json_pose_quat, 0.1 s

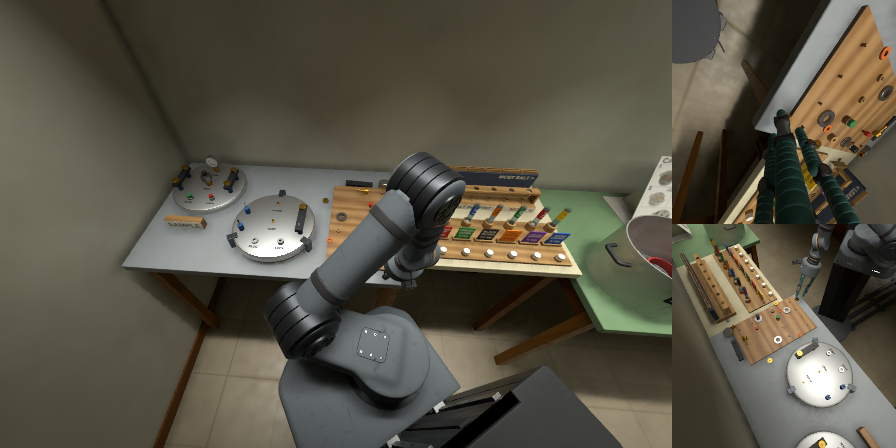R 294 -226 55, 31 -15 -94, 71 69 13, 36. Base. Head -28 51. Camera 6 134 832, 55 -30 -78, -47 -88 0
{"arm": {"position": [0.294, -0.226, 0.055], "rotation": [0.175, 0.394, 0.902, -0.007], "gripper": 0.036}, "base": [0.000, 0.000, 0.000], "head": [-0.490, 0.893]}

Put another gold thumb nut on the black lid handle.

{"arm": {"position": [0.304, -0.231, 0.036], "rotation": [0.167, 0.393, 0.904, 0.000]}}
